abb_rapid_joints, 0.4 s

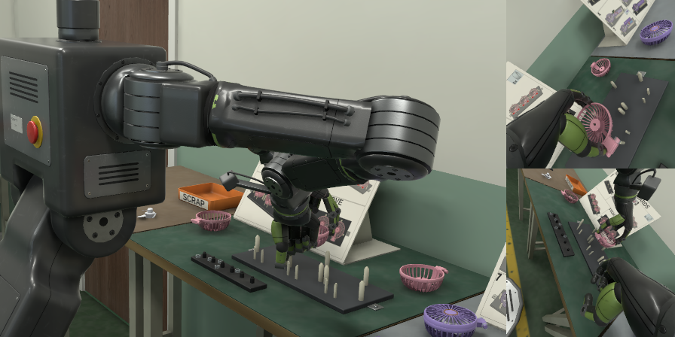R joints 89 59 -119 137 33 -47 62, 346 -135 104, -1 0 -100, 78 63 -1, 10, tips 18 29 106, 18 65 108, 7 43 74, -10 40 66, -22 39 60. L joints 72 25 -88 94 47 -59 49, 528 5 106, -2 0 -100, -88 47 1, 81, tips 15 1 124, 25 -94 126, 6 -96 125, -10 -43 55, -22 -42 51. Torso joints 462. Base. Camera -434 -1047 555, 60 77 -22, 80 -60 3
T_ROB_R: MoveAbsJ [88.5,58.7,-118.7,136.7,33.2,-47.1,61.8], vmax, fine, tool0;
T_ROB_R: g_MoveTo 10.2;
T_ROB_R: Set_thumb [17.9,28.9,106.3];
T_ROB_R: Set_index [17.8,65.2,107.9];
T_ROB_R: Set_middle [6.6,43.1,74.0];
T_ROB_R: Set_ring [-9.8,40.4,65.9];
T_ROB_R: Set_little [-21.6,38.7,59.9];
T_ROB_L: MoveAbsJ [72.4,24.9,-88.0,93.7,47.2,-59.2,49.5], vmax, fine, tool0;
T_ROB_L: g_MoveTo 81.4;
T_ROB_L: Set_thumb [14.9,1.3,124.2];
T_ROB_L: Set_index [24.6,-94.1,125.5];
T_ROB_L: Set_middle [6.1,-96.1,125.3];
T_ROB_L: Set_ring [-10.0,-43.4,55.5];
T_ROB_L: Set_little [-22.2,-42.0,50.6];
Set_torso [462.3];
Set_base [0.0,0.0,0.0];

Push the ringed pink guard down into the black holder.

T_ROB_R: MoveAbsJ [88.1,59.0,-119.0,137.3,31.5,-47.4,61.3], vmax, fine, tool0;
T_ROB_R: g_MoveTo 10.8;
T_ROB_R: Set_thumb [17.8,28.9,106.3];
T_ROB_R: Set_index [18.4,65.2,107.7];
T_ROB_R: Set_middle [6.6,43.1,74.1];
T_ROB_R: Set_ring [-9.9,40.5,65.4];
T_ROB_R: Set_little [-21.4,38.6,59.9];
T_ROB_L: MoveAbsJ [71.9,24.4,-88.0,93.5,46.1,-59.4,50.7], vmax, fine, tool0;
T_ROB_L: g_MoveTo 66.1;
T_ROB_L: Set_thumb [17.6,-36.9,121.0];
T_ROB_L: Set_index [22.7,-73.4,125.6];
T_ROB_L: Set_middle [6.1,-76.0,123.3];
T_ROB_L: Set_ring [-10.1,-42.8,55.7];
T_ROB_L: Set_little [-21.7,-41.6,50.9];
Set_base [-0.2,-0.1,0.0];
